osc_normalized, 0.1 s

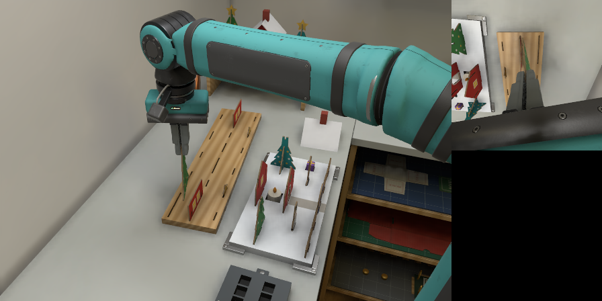R 541 90 1007, 1 0 -100, 68 74 0, 2. Camera -29 444 1497, 62 -51 -60, -64 -77 -1

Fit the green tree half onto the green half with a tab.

[-0.041, -0.024, 0.031, 0.001, -0.001, 0.109, 0.99]
